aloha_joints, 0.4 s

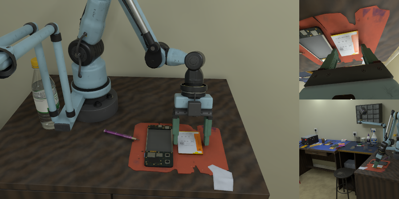R joints 17 22 150 -19 84 74, 305 -165 23, 0 -34 -94, 100 1 0, 72. Camera 224 -738 519, -5 84 -54, 100 5 0
[0.292, 0.390, 2.625, -0.334, 1.472, 1.287, 0.77]

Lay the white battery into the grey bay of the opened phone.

[0.292, 0.397, 2.632, -0.334, 1.472, 1.287, 0.34]
